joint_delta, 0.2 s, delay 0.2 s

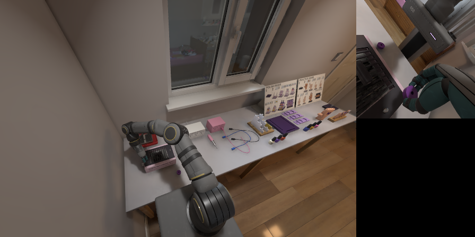R joints -2 72 50 63 -31 96 -145, 420 211 129, 0 0 -100, -98 -20 0, 21, tips 13 22 104, 20 56 105, 6 55 105. Torso joints 584. Base. Camera 18 132 819, 68 -24 -70, -33 -94 0

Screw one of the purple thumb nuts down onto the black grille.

R441559478339469573421485t502518494i498490497m500491497 B500500500
